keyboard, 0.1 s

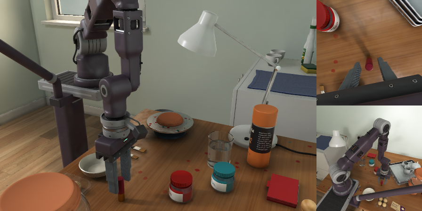R -101 468 604, 0 100 0, -45 0 -89, 46. Camera 527, 0 39 92, 100 0 0

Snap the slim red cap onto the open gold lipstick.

> r7
